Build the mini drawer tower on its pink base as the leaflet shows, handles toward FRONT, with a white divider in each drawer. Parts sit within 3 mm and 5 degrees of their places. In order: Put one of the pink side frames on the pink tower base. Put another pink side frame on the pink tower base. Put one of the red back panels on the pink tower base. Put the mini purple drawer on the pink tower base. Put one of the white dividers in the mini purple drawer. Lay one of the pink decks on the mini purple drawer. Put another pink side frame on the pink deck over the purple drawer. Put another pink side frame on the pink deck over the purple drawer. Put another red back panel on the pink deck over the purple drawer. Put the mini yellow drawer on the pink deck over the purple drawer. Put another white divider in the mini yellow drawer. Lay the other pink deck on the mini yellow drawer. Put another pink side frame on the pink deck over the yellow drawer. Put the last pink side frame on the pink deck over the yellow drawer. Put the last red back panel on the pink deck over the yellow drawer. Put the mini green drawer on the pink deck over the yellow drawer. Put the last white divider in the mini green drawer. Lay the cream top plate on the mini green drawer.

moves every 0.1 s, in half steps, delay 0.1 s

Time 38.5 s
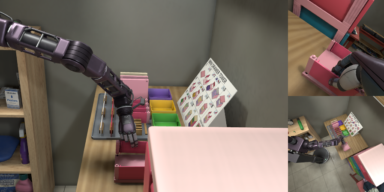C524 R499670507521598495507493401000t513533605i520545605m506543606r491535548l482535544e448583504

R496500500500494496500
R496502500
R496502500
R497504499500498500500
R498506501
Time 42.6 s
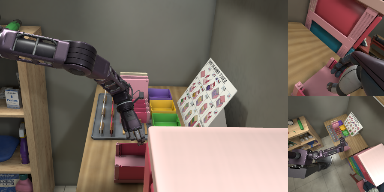C524 R503658495523597500529493405019t513523604i520554605m506555605r492534556l482532550e455575475

hold
hold
R495498504500498500500
R488500522498488501500
R477500544496474502500
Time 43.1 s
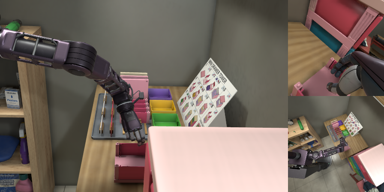C524 R503658495523597500530493405019t513523604i520554605m506555605r492534556l482532550e455575475

R467502570493460505500
R457502589492448506500
R454502597492444506500
R452502598492442506500e499498539
R452504598492442506500e498498546
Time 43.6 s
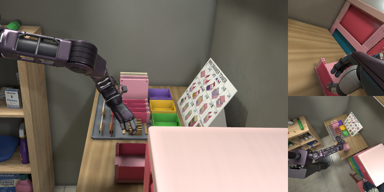C524 R494659515518598502565490425019t513523604i520554605m506555605r492534556l482532550e455576481

R453504600493442503500e496500547
R452504598493444503500e494502552
R452504598490442502500
R451502596489444500500
R451504596491444499500
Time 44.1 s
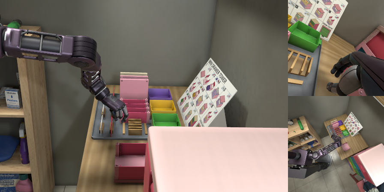C524 R482660540514599502594487468019t513523604i520554605m506555605r492534556l482532550e454576494

R457512589492448501500
R463520576494454500500e483510548
R476524547496472500500
R488522518
R496514502500498500500
